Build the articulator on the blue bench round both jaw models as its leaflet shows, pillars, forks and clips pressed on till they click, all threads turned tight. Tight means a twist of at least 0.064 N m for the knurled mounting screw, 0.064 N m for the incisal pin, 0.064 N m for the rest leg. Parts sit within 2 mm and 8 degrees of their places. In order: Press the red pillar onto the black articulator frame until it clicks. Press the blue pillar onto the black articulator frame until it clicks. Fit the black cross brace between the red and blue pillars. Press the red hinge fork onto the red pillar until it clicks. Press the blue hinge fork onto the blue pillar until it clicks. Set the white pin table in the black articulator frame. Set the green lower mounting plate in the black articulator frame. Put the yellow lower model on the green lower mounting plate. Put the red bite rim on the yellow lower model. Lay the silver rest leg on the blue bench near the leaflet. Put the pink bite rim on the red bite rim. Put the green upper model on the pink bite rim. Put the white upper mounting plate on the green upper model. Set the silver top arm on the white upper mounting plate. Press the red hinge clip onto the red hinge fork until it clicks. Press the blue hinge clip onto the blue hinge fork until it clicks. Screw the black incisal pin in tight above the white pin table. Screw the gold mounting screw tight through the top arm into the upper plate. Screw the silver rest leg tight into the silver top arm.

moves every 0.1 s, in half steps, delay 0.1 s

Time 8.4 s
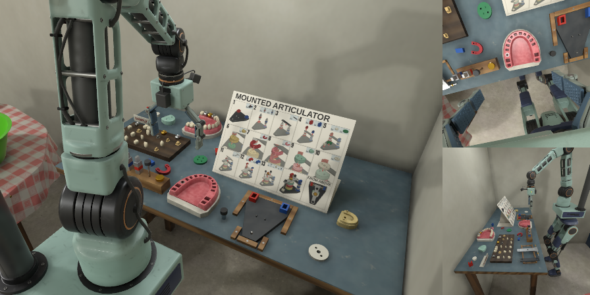C534 R469626445499600500588500453138e455509372

hold
R493506507498490501500
R479516519497474502500
R463528530497456502500
R451534538498442501460
R446536542498436501460
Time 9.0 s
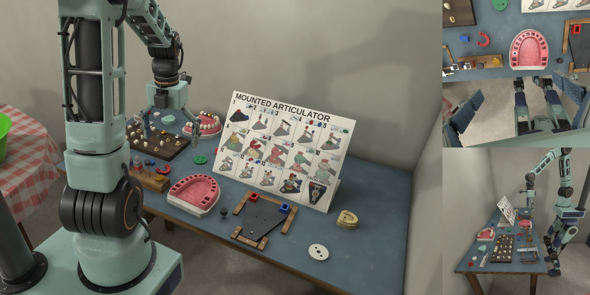C534 R463630450498600497597501477138e456511377

R443536541500434500460
R440538540502432499460
R440538540503432501460
R443536541503432501460
R440536540503430501460
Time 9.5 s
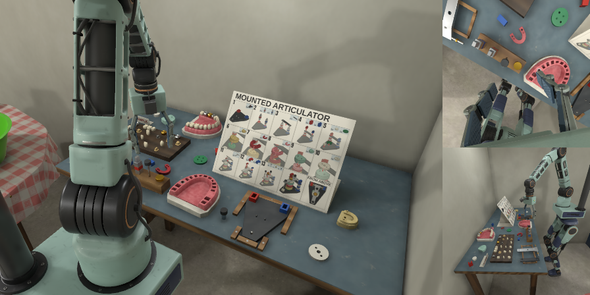C534 R447640461500600497592501540081e455517392

R439534539503432501467
R444534538504436502500
R452530533504444502500
R462522526501458502500
R476512514501476502500
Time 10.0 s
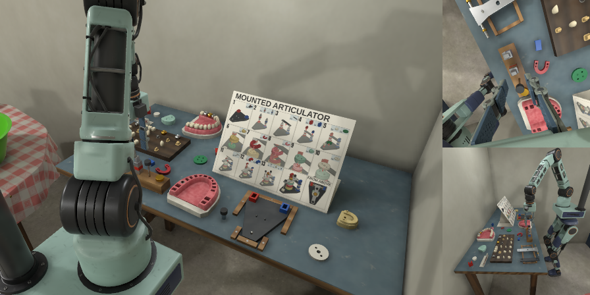C534 R432649471501600499554500584040e453524404

R492506506503490501500
hold
hold
R502502499
R502520499498502501500
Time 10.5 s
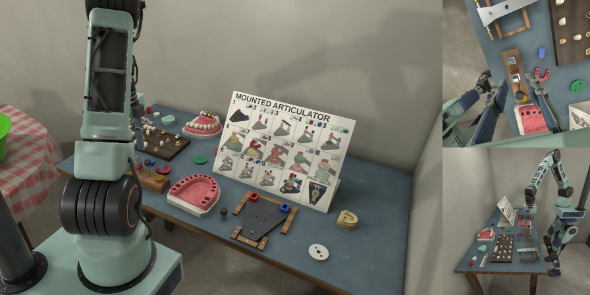C534 R430650472500600500547500588040e453526407

R501540497498504501500
R500548500
R499542498
R499538498
R500534500
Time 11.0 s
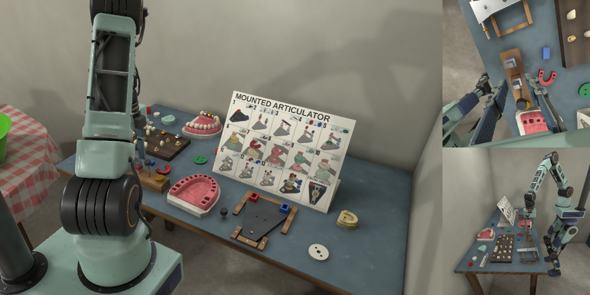C534 R430661471500600499549501587040e453530411

R500522500
hold
hold
R500498500500500500472
hold
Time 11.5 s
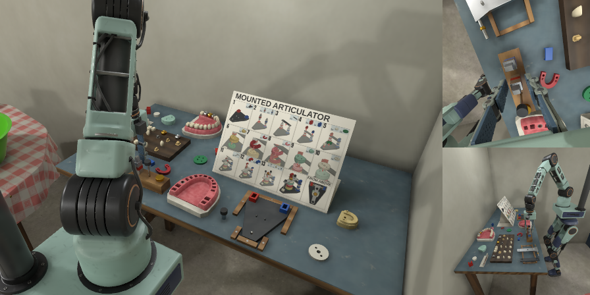C534 R430665472500600500549500587040e452532414

hold
hold
hold
hold
hold
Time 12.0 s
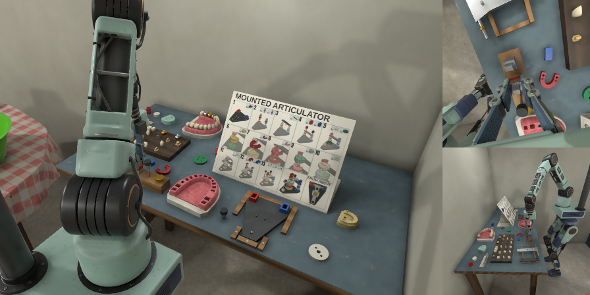C534 R430664472500600499548501587021e452532414

hold
R500474500
R500446500
R504424499501502502500
R513414501501502504500
R529412500500500507500
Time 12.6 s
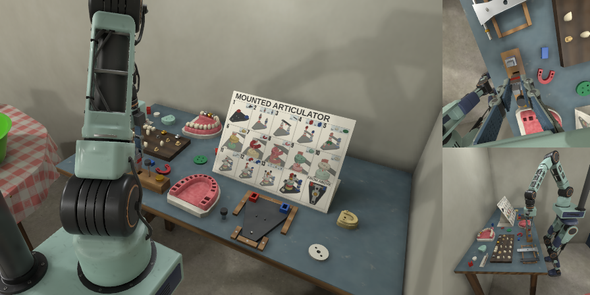C534 R431654472499600500549500587021e453527408

R545418496502500511500
R567440488501500509500
R584466481502500506500
R594492478499500503500
R597510472499500498500
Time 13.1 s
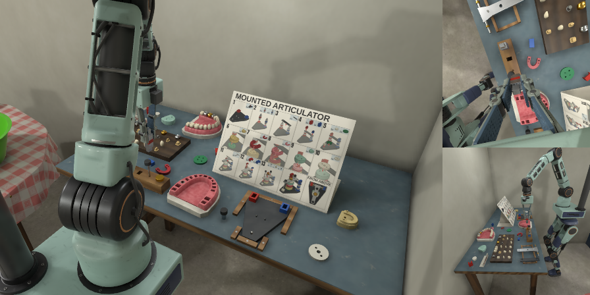C534 R445636469492600502549502587021e462519394

R596522471498498497500
R599524471499498496500
R599526471499500496500
R596528471499500496500
R596530471499498496500
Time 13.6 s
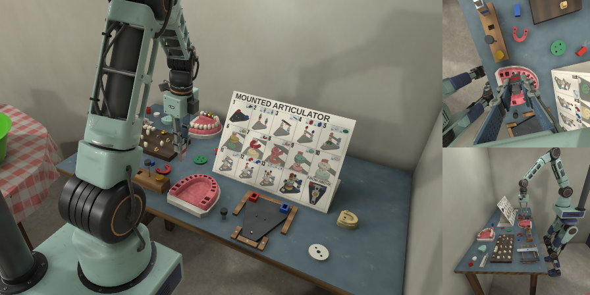C534 R473641462493600502549502587021e471518391

R599530471499498496500
R596528474499500496500
R595530472499500496500
R595530472499498496500
R595530472
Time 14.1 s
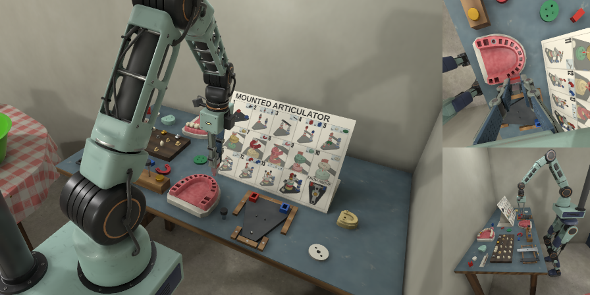C534 R497649455496600501548501588021e481522390

R593530473499500496500
R590530473499500496500
R575524478499500496500
R556518483
R530510491
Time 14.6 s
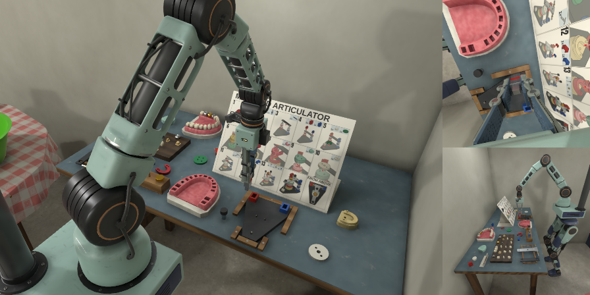C534 R524658447499600501547500588021e493528391

hold
R500498500499498498500
hold
R498500501500500500500
hold
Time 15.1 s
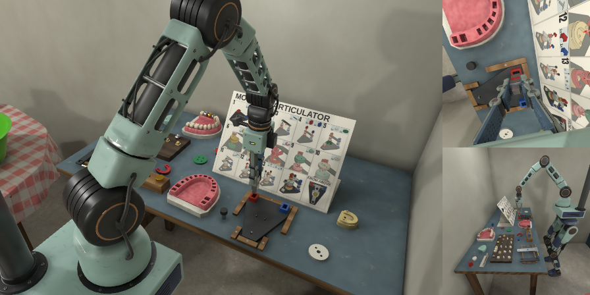C534 R528659446500600500546500589021e495529391

R499500498
hold
hold
hold
R498502501
R499506503
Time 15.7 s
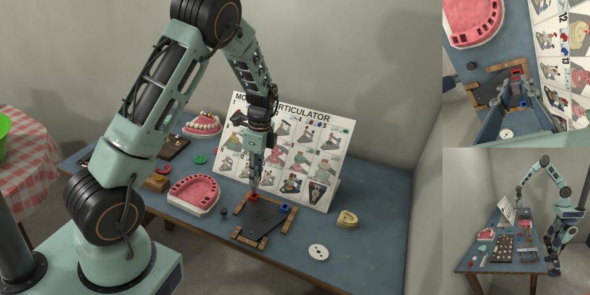C534 R528659446500600500547500589021e495529391

R499510503
R501510502
R500510500
R500510500
R500510500
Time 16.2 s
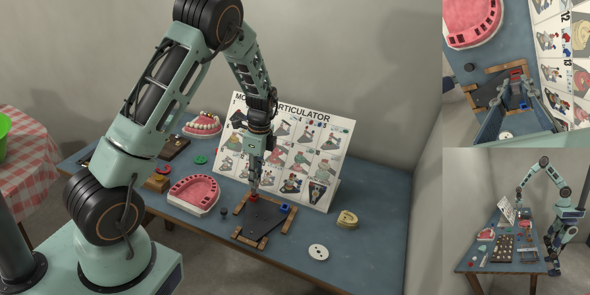C534 R528662446500600500547500589021e496530392

R500508500
R500508500
R500510500
R500510500
R500508500
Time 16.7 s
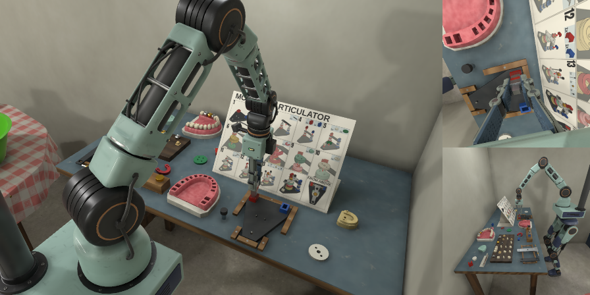C534 R528664446500600500547500589021e497531393

R500506500
hold
hold
hold
R500504500
R500508500
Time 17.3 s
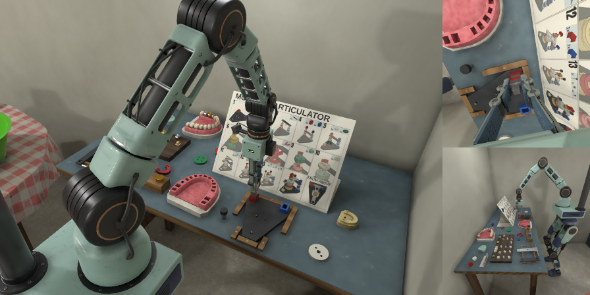C534 R528666446500600500547500588021e497532393

R500510500
R500510500
R500514500
R500518500
R500522500
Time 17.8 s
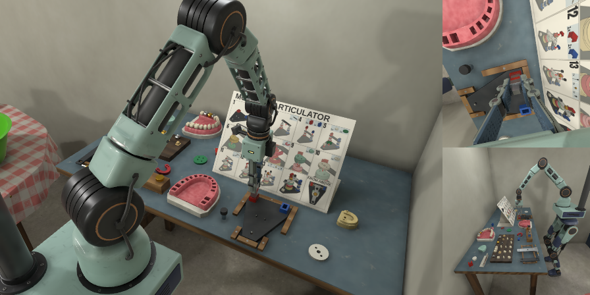C534 R528666446500600500547500588021e497533394

R500524500
R500526500
hold
hold
R500512500
R500500500
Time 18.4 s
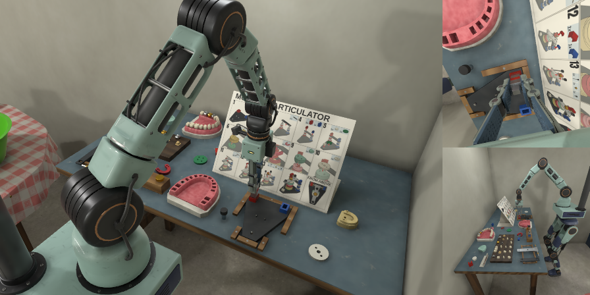C534 R528667446500600501547499588021e498533394

R500498500
hold
hold
R500498500500500500513
hold
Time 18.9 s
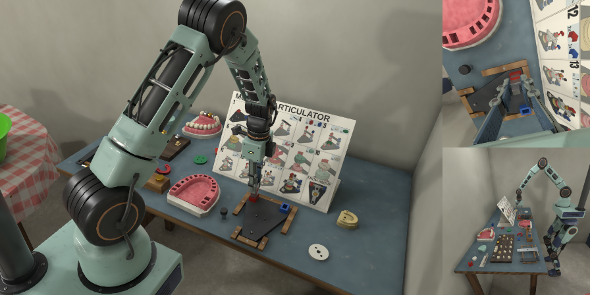C534 R528666446500600501547499588022e497532394

hold
hold
hold
hold
R500474500
R498448501
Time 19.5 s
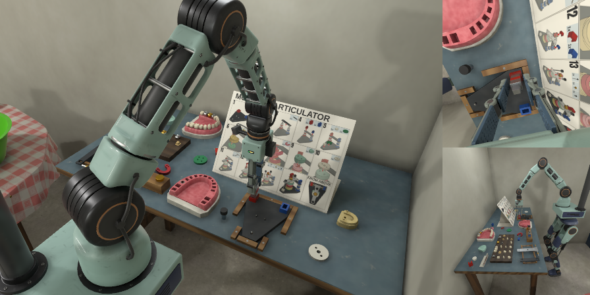C534 R528666446500600500547500588034e497532394

R497436499
R491442501
R468460510
R442480518
R418488525
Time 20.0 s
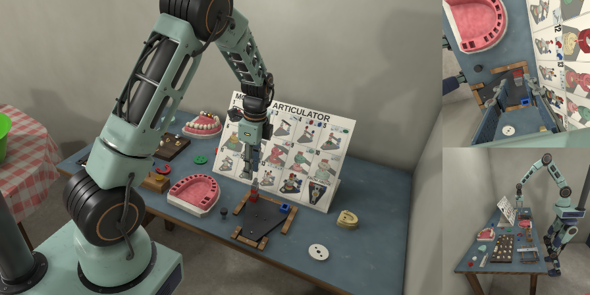C534 R523652448500600501547499588034e491525388

R401490529498500501506
R395492530
R395492530
R396490532
R397492529498500501500
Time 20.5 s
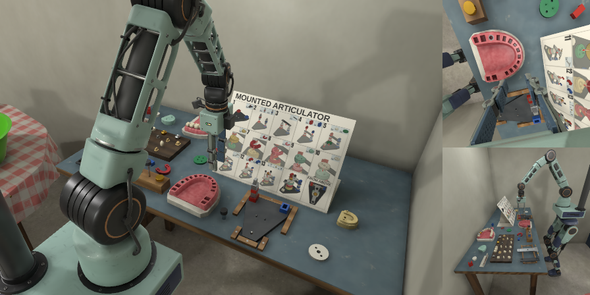C534 R495649455500600500547500588040e479521391

R398492531e455496519
R398490531
R395490530
R397492529
R397496529
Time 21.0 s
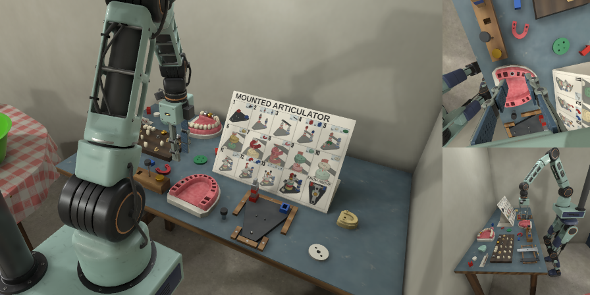C534 R466646464500600499547501588040e467520396

R393500531
R393504531
R396508532
R398512531
R404514529503500501500
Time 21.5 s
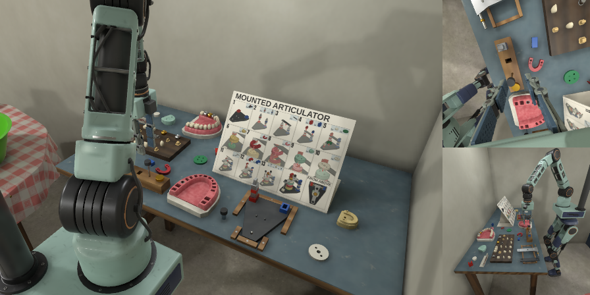C534 R437647472500600498547501588040e457524404

R418516525
R440514519
R469508511
R492502503
hold
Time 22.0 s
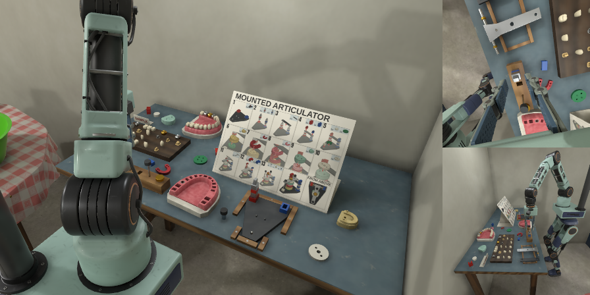C534 R421650477501600499547500588040e448530411

R500500500501500502500
hold
R500502500
R500520500500502500500
R500540500
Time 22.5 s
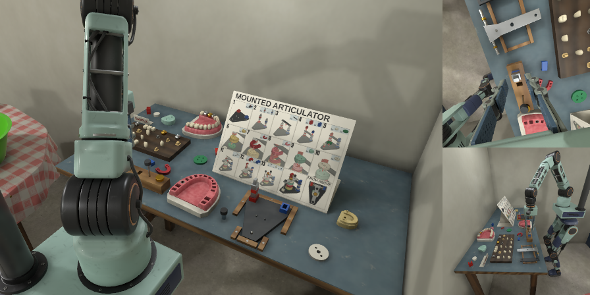C534 R421651477500600500547500588040e449529411

R500548500500502500500
R500542500
R501538497
R500536500
R500522500
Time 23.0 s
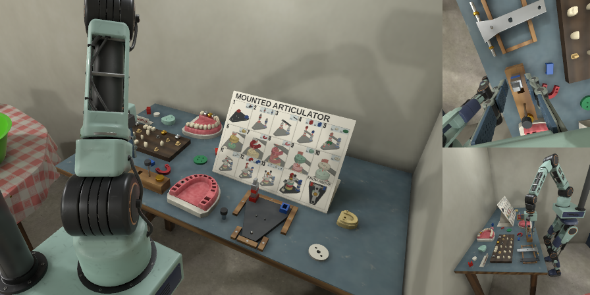C534 R421663477500600500548500588040e447534416

hold
hold
R500500500501500502472
hold
hold
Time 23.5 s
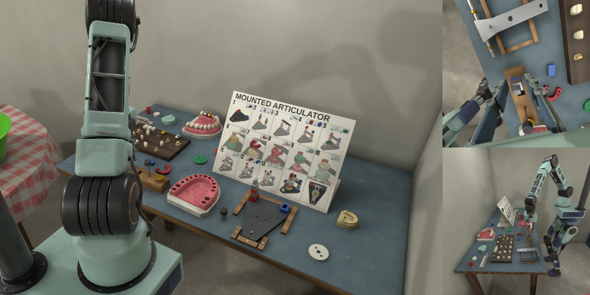C534 R421665476499600500548500588033e447536417

hold
hold
hold
hold
hold
R500472500
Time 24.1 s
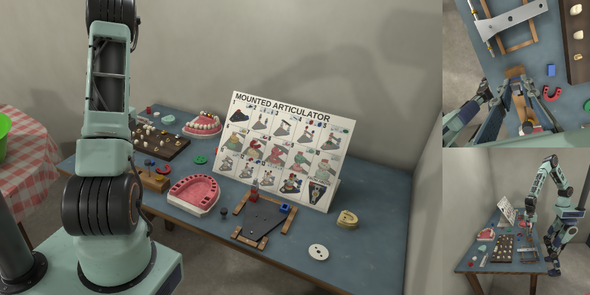C534 R421665477499600500548500588021e448535417

R503442501
R513420494
R527414489
R550418478499502503500
R571430469498502504500
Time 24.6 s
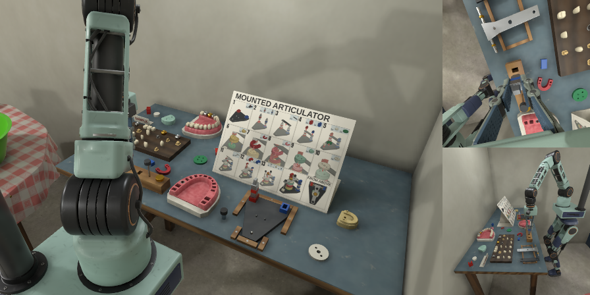C534 R423651476499600501548500588021e450527408

R585444464496500505500
R592460461
R599478457496500501500
R598490455
R598502455494500499500
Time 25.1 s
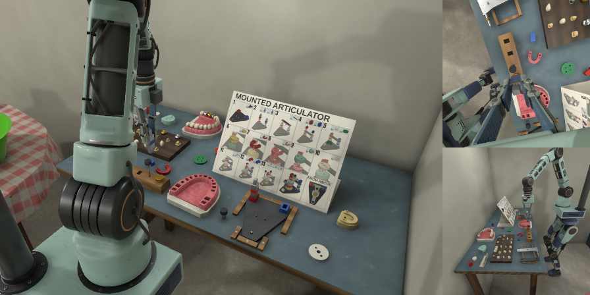C534 R447635466496600499549503587021e461518393

R599510454
R601514456496500498500
R599516454496500498500
R598518455496498498500
R598518455496498498500
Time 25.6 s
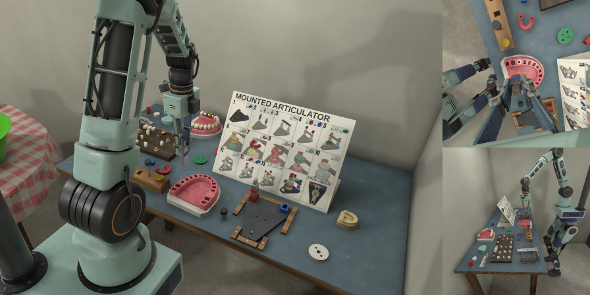C534 R472637454496600496549505587021e468516386

R601520456496500498500
R600522459
R601522460499500498500
R599522464
R601526467
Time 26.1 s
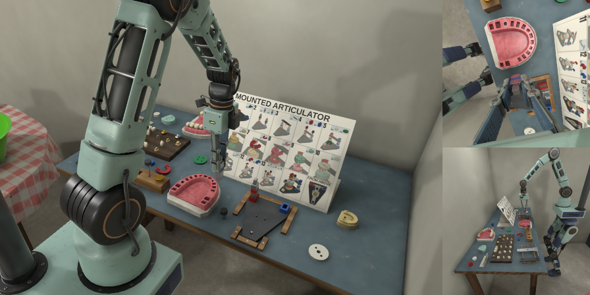C534 R500643443497600494548507587021e478517384

R603530474502500496500
R604534478503498498500
R601534485505498497500
R603538488507500496500
R599538493508500497500
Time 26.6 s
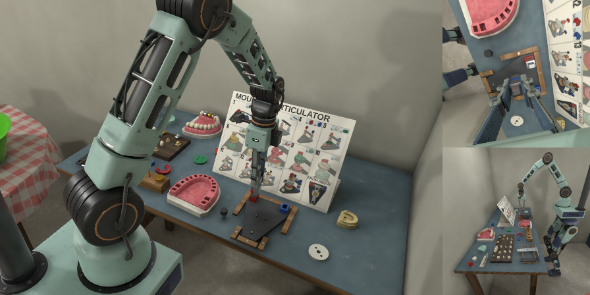C534 R531652435498600496547505588021e492524385

R584532496506500498500
R562524499505500497500
R532512500
R508502502502500499500
hold
